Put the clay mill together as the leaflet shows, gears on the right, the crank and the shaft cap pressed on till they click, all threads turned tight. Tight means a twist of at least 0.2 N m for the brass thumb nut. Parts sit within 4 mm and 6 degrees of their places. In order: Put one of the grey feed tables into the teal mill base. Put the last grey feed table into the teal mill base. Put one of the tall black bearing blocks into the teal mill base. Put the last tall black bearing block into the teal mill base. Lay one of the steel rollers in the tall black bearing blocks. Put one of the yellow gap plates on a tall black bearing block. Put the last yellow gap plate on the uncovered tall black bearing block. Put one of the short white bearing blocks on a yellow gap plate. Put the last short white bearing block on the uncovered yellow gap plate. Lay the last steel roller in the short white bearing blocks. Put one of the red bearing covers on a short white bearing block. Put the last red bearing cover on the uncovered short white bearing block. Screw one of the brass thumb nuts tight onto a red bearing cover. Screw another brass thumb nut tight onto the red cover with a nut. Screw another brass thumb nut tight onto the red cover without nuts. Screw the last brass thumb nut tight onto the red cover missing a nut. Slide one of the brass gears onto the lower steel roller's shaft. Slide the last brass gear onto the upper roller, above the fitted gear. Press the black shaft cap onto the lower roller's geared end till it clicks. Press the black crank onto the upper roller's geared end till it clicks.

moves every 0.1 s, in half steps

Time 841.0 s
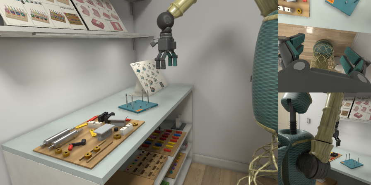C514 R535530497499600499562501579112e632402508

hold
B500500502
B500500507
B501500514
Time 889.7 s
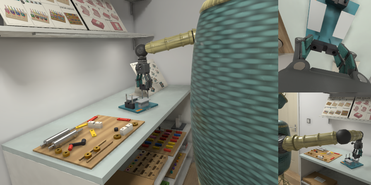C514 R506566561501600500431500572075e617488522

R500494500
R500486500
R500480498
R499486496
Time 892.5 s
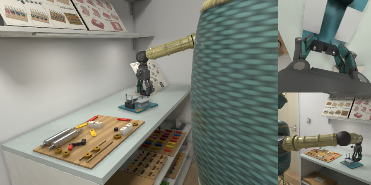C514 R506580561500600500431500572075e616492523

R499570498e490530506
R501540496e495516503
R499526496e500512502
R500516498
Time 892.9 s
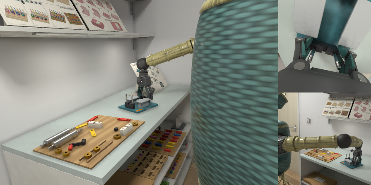C514 R506589561500600500431500572075e615497524

R499508498
hold
R500496498
R500498498500500500510
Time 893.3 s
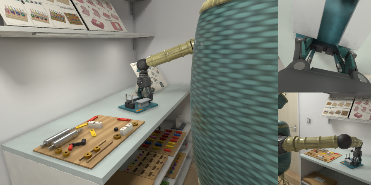C514 R506589561500600499431501572075e615498524

R499498498500500500508
R500498498
hold
R500496498
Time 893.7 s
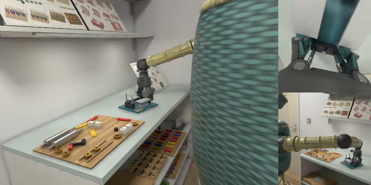C514 R506589561500600499431501572083e615497524

R498478500
R497456497
R489432485e501476496
R476420472500498500500
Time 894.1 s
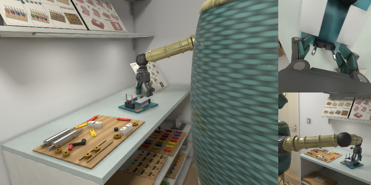C514 R505579559500600499431500572083e616494524

R455432448500496500500
R436452430500494500500e456472496
R432470420500494498500e449482496
R432478422500494500496e446482495
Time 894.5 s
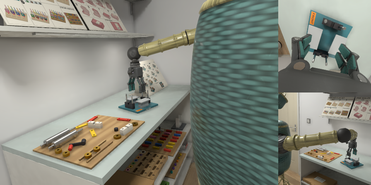C514 R492569545500600500428500569083e608488522

R431484420500494500500e442484494
R429488418500494500494e438488494
R425492417500492500500e434488491
R425494419498492500496e431488488
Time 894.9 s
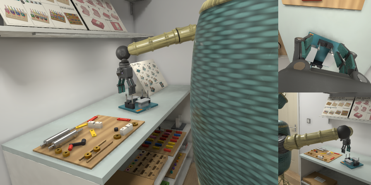C514 R476567527500600500425500566073e595484521

R427498417498494500500e429494487
R429502418500494500497e429496485
R429504418500494502500e428496483
R427504417500494502496e425498480
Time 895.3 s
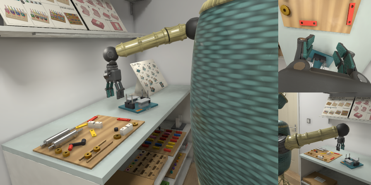C514 R460567510500600500422500562066e579483518

R427506417500492500500e423500478
R429508419500492500496e422504475
R429510419500494502500e422502471
R429510419500494502495e423506470
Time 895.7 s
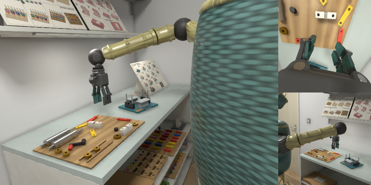C514 R445569493500600500419500558057e561483512

R429510418500494502500e421508467
R429512418500494500496e420510463
R429514419500494500500e421512459
R429516419500494502496e422514457
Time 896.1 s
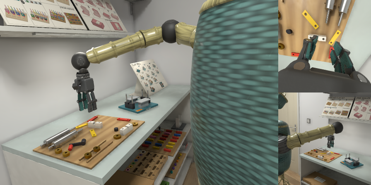C514 R429572475501600500416501554048e544485504

R429514419500494502500e423514453
R431514418500492502495e424514449
R431516418500492500500e425518445
R431516420502494500496e424520441
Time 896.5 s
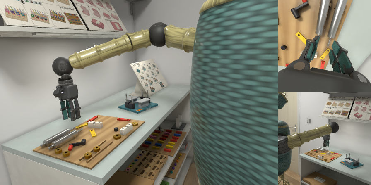C514 R414575458501600499413501550038e527489493

R432518422501494502500e431522443
R438520430500494502500e437522444
R460528453e459526464
R480534479
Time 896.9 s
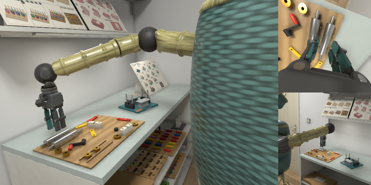C514 R402581445501600500412501547037e513494481

R495522497
R500508500
hold
hold
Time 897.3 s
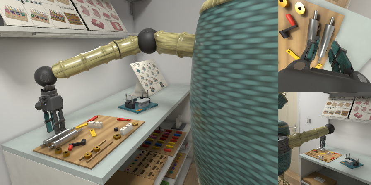C514 R402582445500600500412500547037e512496481

hold
hold
R501498502
R501500504
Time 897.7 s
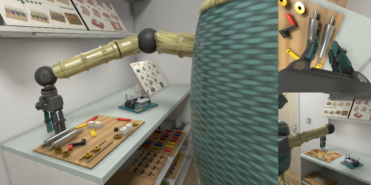C514 R402582446500600500412500547037e513496481

hold
hold
hold
R501514496
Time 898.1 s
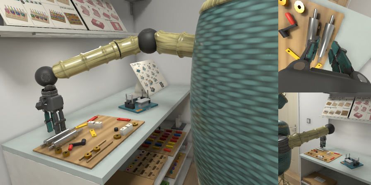C514 R402583446500600500412500547037e513496481

R499528494
R499534494
R499528498
R500518498
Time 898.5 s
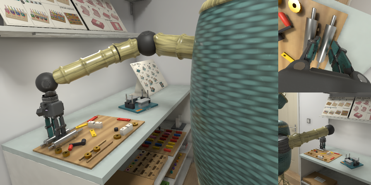C514 R402589445500600500412501547037e512498480

R500508500
hold
hold
R500500498502500500463
